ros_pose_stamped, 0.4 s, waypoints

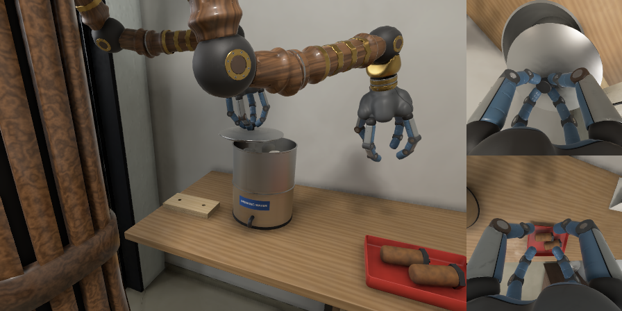R 557 -554 304, 26 -17 -95, -50 -87 2, 60, tips 0 -40 179, 39 0 179, 0 40 179, -40 0 178. L 549 -139 340, 21 -16 -96, -97 -19 -18, 27, tips 0 24 176, 23 0 176, 0 -23 176, -24 0 176. Camera -272 -526 518, 83 46 -31, 49 -87 0
right_pose: {position: {x: 0.5568, y: -0.5536, z: 0.3041}, orientation: {x: 0.955, y: -0.253, z: 0.149, w: 0.049}}
right_gripper: {position: 0.0603}
right_thumb: {thumb_x: 0.0000, thumb_y: -0.0401, thumb_z: 0.1787}
right_index: {index_x: 0.0393, index_y: -0.0003, index_z: 0.1786}
right_middle: {middle_x: 0.0000, middle_y: 0.0398, middle_z: 0.1789}
right_ring: {ring_x: -0.0396, ring_y: 0.0003, ring_z: 0.1785}
left_pose: {position: {x: 0.5490, y: -0.1389, z: 0.3396}, orientation: {x: -0.759, y: 0.638, z: -0.132, w: 0.007}}
left_gripper: {position: 0.0269}
left_thumb: {thumb_x: 0.0000, thumb_y: 0.0237, thumb_z: 0.1762}
left_index: {index_x: 0.0228, index_y: -0.0004, index_z: 0.1761}
left_middle: {middle_x: -0.0004, middle_y: -0.0228, middle_z: 0.1761}
left_ring: {ring_x: -0.0236, ring_y: -0.0003, ring_z: 0.1763}

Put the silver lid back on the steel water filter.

right_pose: {position: {x: 0.5568, y: -0.5532, z: 0.3039}, orientation: {x: 0.954, y: -0.253, z: 0.150, w: 0.050}}
right_gripper: {position: 0.0599}
right_thumb: {thumb_x: 0.0000, thumb_y: -0.0401, thumb_z: 0.1784}
right_index: {index_x: 0.0388, index_y: -0.0004, index_z: 0.1787}
right_middle: {middle_x: 0.0000, middle_y: 0.0399, middle_z: 0.1788}
right_ring: {ring_x: -0.0388, ring_y: 0.0000, ring_z: 0.1786}
left_pose: {position: {x: 0.5497, y: -0.1924, z: 0.3248}, orientation: {x: -0.727, y: 0.672, z: -0.143, w: 0.000}}
left_gripper: {position: 0.0124}
left_thumb: {thumb_x: 0.0010, thumb_y: 0.0017, thumb_z: 0.1622}
left_index: {index_x: -0.0142, index_y: -0.0034, index_z: 0.1491}
left_middle: {middle_x: 0.0036, middle_y: 0.0132, middle_z: 0.1511}
left_ring: {ring_x: 0.0135, ring_y: -0.0022, ring_z: 0.1503}
